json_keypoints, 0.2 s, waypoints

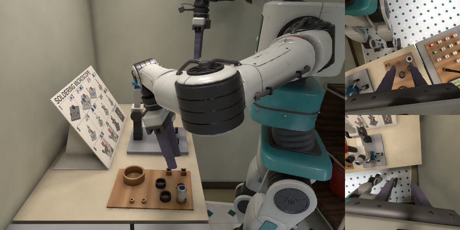R 390 -259 318, 0 1 -100, 8 -100 -1, 58. L 322 275 130, -30 -3 -95, -10 100 0, 48. Base. Camera 164 805 535, 27 -86 -43, -95 -32 3
{"right": {"points": [389.7, -260.2, 438.1, 386.6, -220.7, 318.3, 392.6, -298.0, 317.8]}, "left": {"points": [358.9, 278.3, 243.9, 319.1, 309.3, 129.8, 325.7, 241.2, 129.5]}, "base": [0.0, 0.0, 0.000]}

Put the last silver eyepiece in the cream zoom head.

{"right": {"points": [389.4, -260.2, 438.3, 386.3, -220.8, 318.5, 392.3, -298.1, 318.0]}, "left": {"points": [352.1, 301.0, 218.4, 310.2, 333.6, 105.5, 313.6, 265.3, 105.2]}}
